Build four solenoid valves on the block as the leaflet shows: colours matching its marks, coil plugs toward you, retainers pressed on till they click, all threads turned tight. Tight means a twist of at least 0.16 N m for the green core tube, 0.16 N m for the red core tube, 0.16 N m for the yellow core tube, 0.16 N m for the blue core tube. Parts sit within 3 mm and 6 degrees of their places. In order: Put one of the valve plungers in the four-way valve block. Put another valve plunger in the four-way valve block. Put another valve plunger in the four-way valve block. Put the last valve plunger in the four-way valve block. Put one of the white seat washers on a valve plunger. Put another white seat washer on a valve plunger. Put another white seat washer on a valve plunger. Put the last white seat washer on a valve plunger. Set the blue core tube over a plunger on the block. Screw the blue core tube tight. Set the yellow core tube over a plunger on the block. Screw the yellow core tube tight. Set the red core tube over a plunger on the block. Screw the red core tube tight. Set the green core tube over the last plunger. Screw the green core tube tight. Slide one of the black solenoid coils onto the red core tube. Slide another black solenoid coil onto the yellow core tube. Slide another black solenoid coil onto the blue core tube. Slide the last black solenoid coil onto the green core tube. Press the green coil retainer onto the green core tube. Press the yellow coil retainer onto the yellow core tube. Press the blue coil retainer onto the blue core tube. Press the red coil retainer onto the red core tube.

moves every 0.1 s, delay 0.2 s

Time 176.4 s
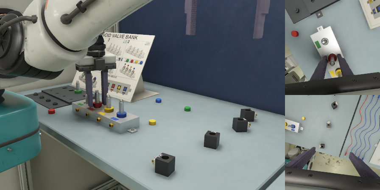C516 R539509395500600500580500440128e519476331 L459576483500600500586500551039e389489500

hold
hold
hold
hold
hold
L500500500500504500500
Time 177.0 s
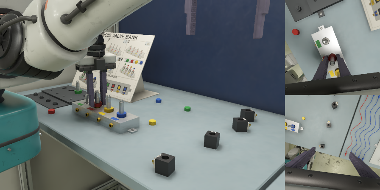C516 R539509395500600500580500440128e519476331 L459576483500600500586500552030e389489500

L500500500500523500500
L500500500499543500500
L500500500499553500500e498508503
L500500500500555500500
L500500500500554500500e499506502
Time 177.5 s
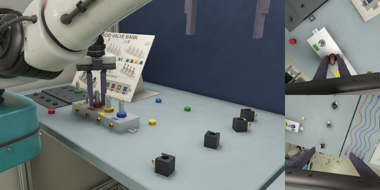C516 R539509395500600500580500440128e519476331 L459576483500600500599500511030e388492502

L500500500500554500500
L500500500500555500500
L500500500500555500500e501506501
L500500500500555500500
L500500500500555500500e500505501
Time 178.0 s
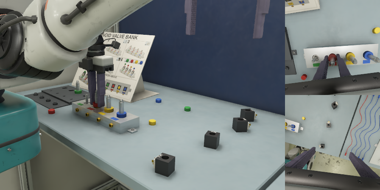C516 R539509395500600500580500440128e519476331 L459576483500600500560500420030e387496503

L500500500500555500500
L500500500500555501500
L500500500500555501500e502503500
L500500500500555500500
L500500500500554500500
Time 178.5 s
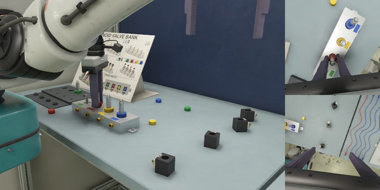C516 R539509395500600500580500440128e519476331 L459576483500600500462500408030e387499503

L500500500500554500500e499504501
L500500500500555500500
L500500500500555500500
L500500500500555500500e501502500
L500500500500555501500
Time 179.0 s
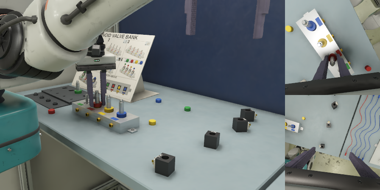C516 R539509395500600500580500440128e519476331 L459576483500600500401500485030e387501504

L500500500500555501500
L500500500500555500500e501503500
L500500500500555500500
L500500500500555501500
L500500500500554501500e501503500
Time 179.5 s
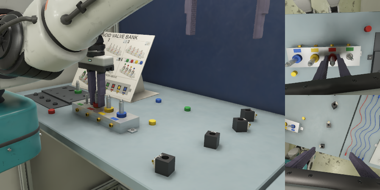C516 R539509395500600500580500440128e519476331 L459576483500600500436500577030e387503504

L500500500500551500500
L500500500500532500500
L500500500500511500500
L500500500500502500500
hold
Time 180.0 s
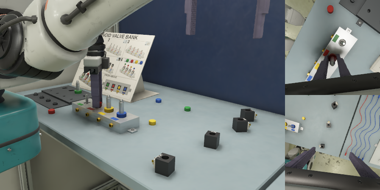C516 R539509395500600500580500440128e519476331 L459576483500600500511500599030e387505504

hold
L500500500500500500510
L500500500500500500509
hold
hold
L500500500500496500500
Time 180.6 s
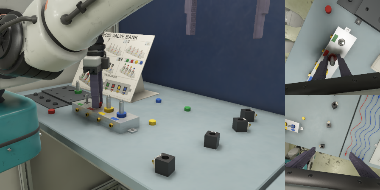C516 R539509395500600500580500440128e519476331 L459576483500600500511500599040e387505504

L500500500500477500500e502497499
L500500500500457500500
L500500500500447500500e501494499
L500500500500445500500
L500500500500445500500
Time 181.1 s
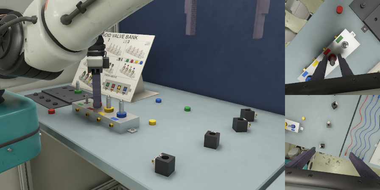C516 R539509395500600500580500440128e519476331 L459576483500600500468500595039e387503504

L500500500500445500500
L500500500500445500500e501495499
L500500500500445500500
L500500500500446500500
L500500500500446500500e501495499
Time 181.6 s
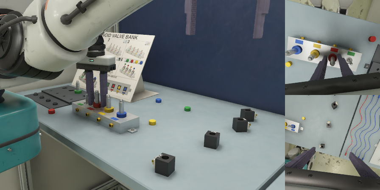C516 R539509395500600500580500440128e519476331 L459576483500600500402500521039e387501504

L500500500500445500500
L500500500500445500500
L500500500500445500500e500495499
L500500500500445500500
L499500500500446501500e501492498
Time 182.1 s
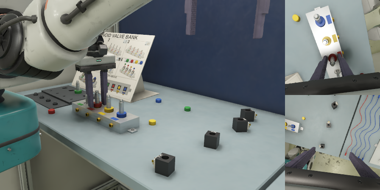C516 R539509395500600500580500440128e519476331 L459576483500600500432500427039e387499504

L499500500500446500500
L501499500500445500500
L500500500500445500500
L500500500500445500500e501493498
L500500500500445500500
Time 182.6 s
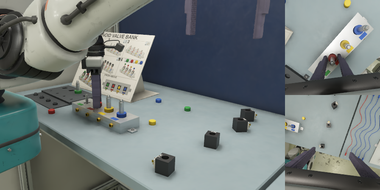C516 R539509395500600500580500440128e519476331 L459576483500600500528500404039e388497503

L500500500500445500500
L500500500500446500500e500492498
L500500500500446500500
L500500500500445500500
L500500500500445499500e500492498
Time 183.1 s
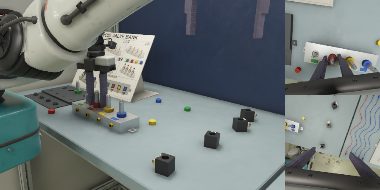C516 R539509395500600500580500440128e519476331 L459576483500600500597500474039e388493502

L500500500500449499500
L500500500500468500500
L500500500
hold
L500499500500500500461
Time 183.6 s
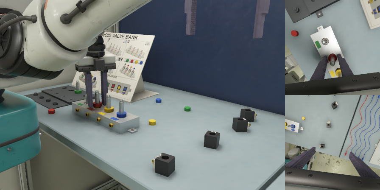C516 R539509395500600500580500440128e519476331 L459576483500600500585500552039e389490501

hold
L500500500
hold
L500500500500504500500
L500500500500523500500
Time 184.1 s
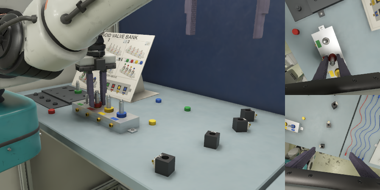C516 R539509395500600500580500440128e519476331 L459576483500600500585500552031e389490501

L500500500500544500500e498505502
L500500500500553500500
L500500500500554500500e499506502
L500500500499555500500
L500500500500555500500
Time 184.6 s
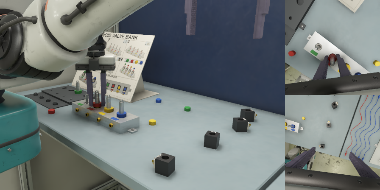C516 R539509395500600500580500440128e519476331 L459576483500600500598500480031e388493502

L500500500500555500500e499507502
L500501500500555500500
L500500500500555500500e500504501
L500500500500555500500
L500500500500555500500
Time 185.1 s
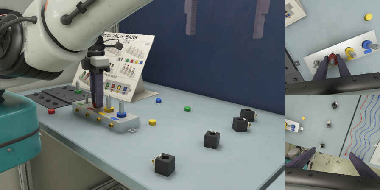C516 R539509395500600500580500440128e519476331 L459576483500600500533500406031e387497503

L500500500500554500500e500505501
L500501500500554500500
L500501500500555500500e501503500
L500500500500555501500
L500500500500555501500
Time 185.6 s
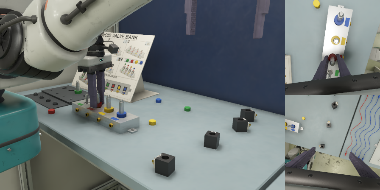C516 R539509395500600500580500440128e519476331 L459576483500600500436500423031e387499504

L500500500500555500500e500505501
L500501500499555500500
L500501500499555500500e499504501
L500501500500555500500
L500501500500554500500e500501500
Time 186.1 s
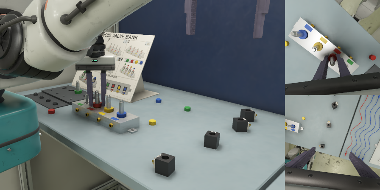C516 R539509395500600500580500440128e519476331 L459576483500600500401500516031e387502504

L500500500500554500500
L500501500500555500500
L500501500500555500500
L500501500500555500500e501503500
L500501500500551500500
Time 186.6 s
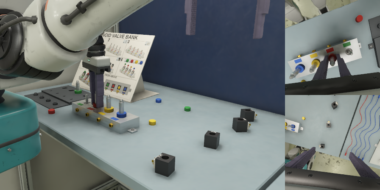C516 R539509395500600500580500440128e519476331 L459576483500600500462500593031e387504504

L500501500500532500500
L500500500500512500500
hold
hold
L500500500500499500510
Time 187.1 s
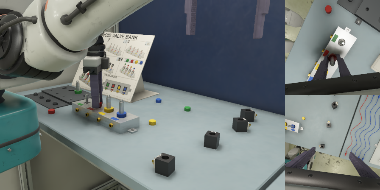C516 R539509395500600500580500440128e519476331 L459576483500600500511500599031e387505504

L500500500500499500508
hold
hold
L500500500500497500500
L500500500500478500500e502496499
L500500500500457500500
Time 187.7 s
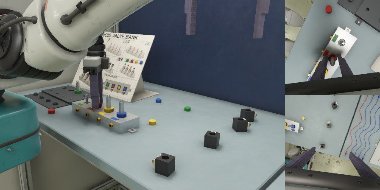C516 R539509395500600500580500440128e519476331 L459576483500600500510500600039e387505504

L500500500500447500500
L500500500500445500500e501496499
L500500500500445500500
L500500500500445500500
L500500500500445500500e499496500
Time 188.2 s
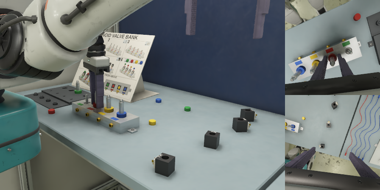C516 R539509395500600500580500440128e519476331 L459576483500600500433500574039e387503504

L500500500500445500500
L500500500500445500500e501494499
L500500500500446500500
L500500500500446500500
L500500500500445500500e500495499
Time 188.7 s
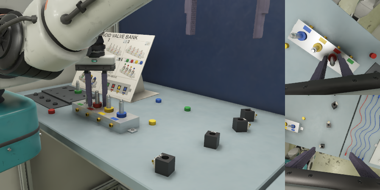C516 R539509395500600500580500440128e519476331 L459576483500600500402500480039e387501504

L500500500500445500500
L500499500500445500500
L500500500500445500500e502493498
L500500500500446500500
L500500500500446500500
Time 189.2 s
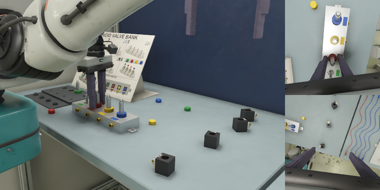C516 R539509395500600500580500440128e519476331 L459576483500600500467500405039e387498503

L499500500500445500500
L500500500500445500500e501493498
L500500500500445500500
L501500500500445500500
L500500500500446500500e501493498
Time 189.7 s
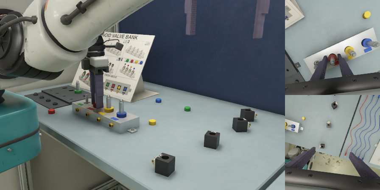C516 R539509395500600500580500440128e519476331 L459576483500600501564500423039e388495503

L500500500500446500500
L500500500500445499500e500492498
L500500500500445499500
L500500500500449500500
L500500499499468500500e501495498
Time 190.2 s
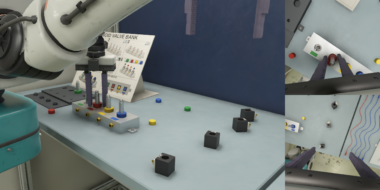C516 R539509395500600500580500440128e519476331 L459576483500600501599500516039e388492501

hold
hold
L500500500500500500461
hold
hold
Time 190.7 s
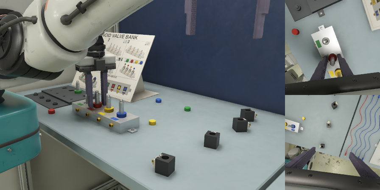C516 R539509395500600500580500440128e519476331 L459576483500600500585500552039e388490501

hold
L500500500500504500500
L500500500500523500500
L500500500500544500500
L500500500500553500500e499506502
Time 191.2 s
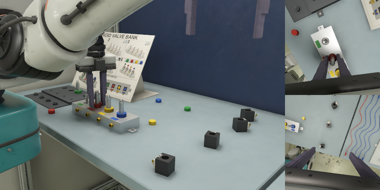C516 R539509395500600500580500440128e519476331 L459576483500600500592500539031e388491501

L500500500500554500500
L500500500500555500500
L500500500500555500500e499506502
L500500500500555500500
L500500500500555500500
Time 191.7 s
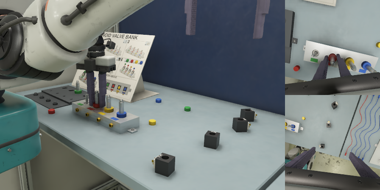C516 R539509395500600500580500440128e519476331 L459576483500600500582500442031e388495502

L500500500500555500500e499503501
L500500500500554500500
L500500500500554500500
L500500500500555500500
L500500500500555500500e499503501
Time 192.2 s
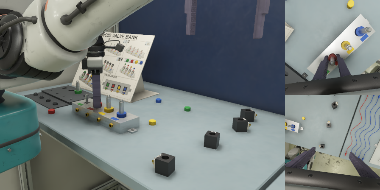C516 R539509395500600500580500440128e519476331 L459576483500600500493500400031e387498503

L500500500500555500500
L500500500500555500500
L500500500500555501500e501503500
L500500500500555501500
L500500500500555500500
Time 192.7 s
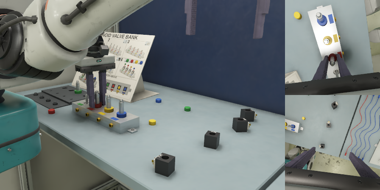C516 R539509395500600500580500440128e519476331 L459577483500600500411500455031e387501504

L500500500500555500500e501502500
L500500499500555501500
L500500499500554500500
L500500500500554500500
L500500500500555501500e500501500
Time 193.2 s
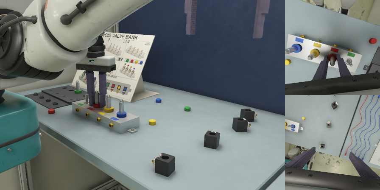C516 R539509395500600500580500440128e519476331 L459577483500600500416500554031e387503504

L500500500500555501500
L500500500500555501500
L500500500500551500500e501503500
L500500500500532500500
hold
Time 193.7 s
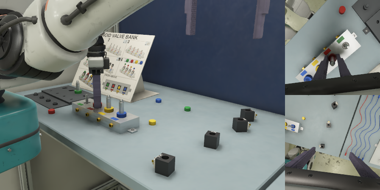C516 R539509395500600500580500440128e519476331 L459577483500600500501500600031e387505504

L500500500500502500500
hold
hold
L500500500500500500510
L500500500500500500508
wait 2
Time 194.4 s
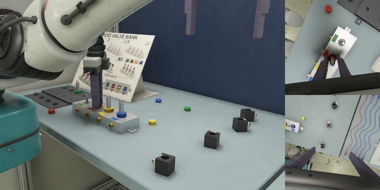C516 R539509395500600500580500440128e519476331 L459577483500600500511500599031e387505504

hold
hold
L500500500500496500500
L500500500500477500500
L500500500500457500500e499496500
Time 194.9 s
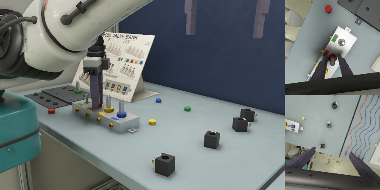C516 R539509395500600500580500440128e519476331 L459577483500600500509500600039e387505504

L500500500500447500500
L500500500500445500500
L500500500500445500500e501495499
L500500500500445500500
L500499500500445500500
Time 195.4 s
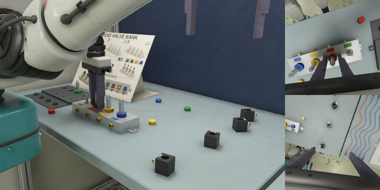C516 R539509395500600500580500440128e519476331 L459577483500600500425500566039e387503504

L500500500500445500500
L500500500500445500500e501495499
L500500500500446500500
L500500500500446500500
L499500500500445500500e500494499
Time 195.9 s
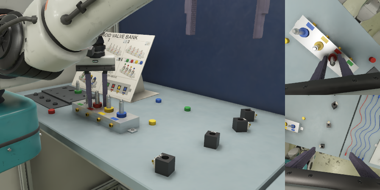C516 R539509395500600500580500440128e519476331 L459577483500600500405500470039e387501504

L500500500500445500500
L500499500500445500500
L500500500500445501500e500495499
L500500500500445500500
L500500500500446500500
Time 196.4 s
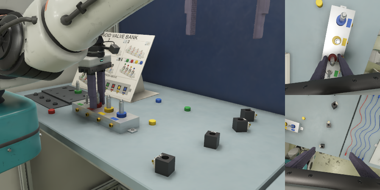C516 R539509395500600500580500440128e519476331 L459577483500600500478500403039e387499503

L500500500500446500500e501492498
L500500500500445500500
L500500500500445500500
L500500500500445500500
L500500500500445500500e501493498
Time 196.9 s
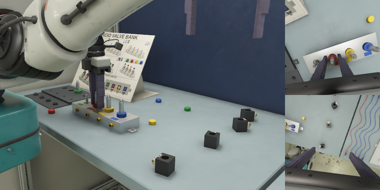C516 R539509395500600500580500440128e519476331 L459577483500600500572500431039e388496503

L500500500500445500500
L500500500500445500500e500492498
L500500500500446499500
L500500500500446500500e500491497
L500500500500445500500
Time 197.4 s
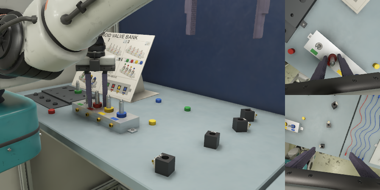C516 R539509395500600500580500440128e519476331 L459577483500600500596500526039e388492502

L500500500500449500500
L500499500500468500500
L500500500
hold
L500500500500500500461
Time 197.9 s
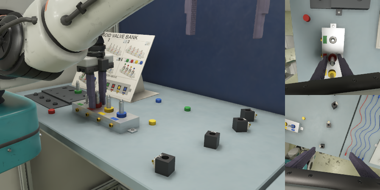C516 R539509395500600500580500440128e519476331 L459576483500600500557500582039e389489500

L500500500
hold
hold
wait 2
L500500500500504500500
L500500500500523500500e499501501
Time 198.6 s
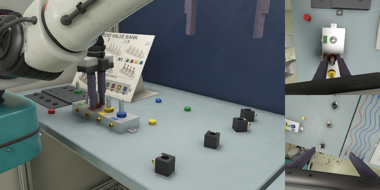C516 R539509395500600500580500440128e519476331 L459577483500600500557500582031e389489500

L500500500500544500500
L500500500500553500500
L500500500500554500500e498507503
L500500500500555500500
L500500500500555500500e499506502
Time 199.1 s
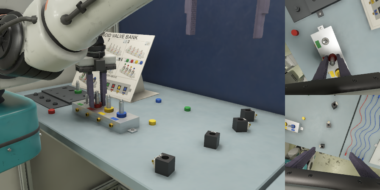C516 R539509395500600500580500440128e519476331 L459577483500600500595500532031e388492502

L500500500499555500500
L500500500499555500500
L500500500500554500500e500505501
L500500500500554500500
L500500500500555500500e500504501
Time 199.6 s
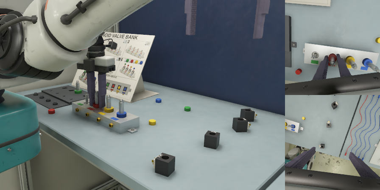C516 R539509395500600500580500440128e519476331 L459577483500600500576500435031e388496503

L500500500500555500500
L500500500500555500500
L500500500500555500500e499504501
L500500500500555500500
L500500500500555500500
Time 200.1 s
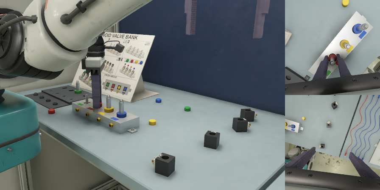C516 R539509395500600500580500440128e519476331 L459577483500600500483500401031e387499504

L500500500500555500500e501502500
L500500500500555500500
L500500500500554500500
L500500500500554500500
L500500500500555500500e501502500
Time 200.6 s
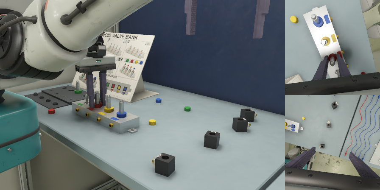C516 R539509395500600500580500440128e519476331 L459577483500600500407500464031e387501504

L500500500500555500500
L500500500500555500500
L500500500500555500500e501503500
L500500500500555500500
L500500500500552500500
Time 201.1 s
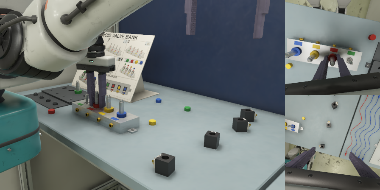C516 R539509395500600500580500440128e519476331 L459577483500600500421500561031e387503504

L500500500500533500500
hold
hold
hold
L500500500500502500516
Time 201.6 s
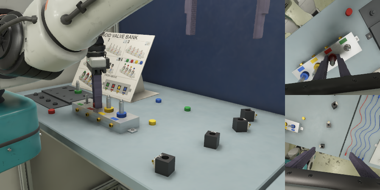C516 R539509395500600500580500440128e519476331 L459577483500600500468500595030e387505504

hold
hold
hold
hold
hold
hold
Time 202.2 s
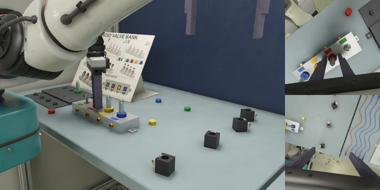C516 R539509395500600500580500440128e519476331 L459577483500600500469500595046e387505504

hold
L500488500e500490499
L500475500
L500466499
L499464501500498501503
